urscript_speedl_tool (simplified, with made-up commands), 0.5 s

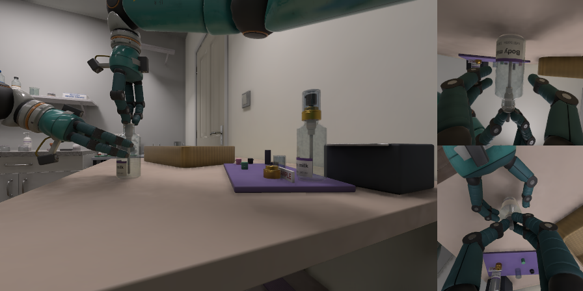R -202 -62 396, 1 100 2, -4 -2 100, 2, tips 0 -8 144, 12 10 146, -12 11 147. L -208 5 397, 87 37 32, -35 0 94, 61, tips 0 40 145, 12 -39 146, -12 -39 146. Base. Head -25 0. Camera 923, 0 0 100, 100 0 0

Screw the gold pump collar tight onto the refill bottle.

right: speedl(in_tool([0.000, 0.000, -0.002, 0.00, 0.00, 0.00]), a=5)
right: rq_move(184)
right: set_thumb([0.000, -0.074, 0.022])
right: set_index([0.000, 0.065, 0.014])
right: set_middle([0.000, 0.063, 0.014])
left: speedl(in_tool([0.003, 0.000, 0.008, 0.00, 0.00, 0.00]), a=5)
left: rq_move(195)
left: set_thumb([0.000, -0.021, 0.000])
left: set_index([0.000, 0.017, 0.000])
left: set_middle([0.000, 0.017, 0.000])
set_base([0.000, 0.000, 0.000])
set_head([0.00, 0.00])
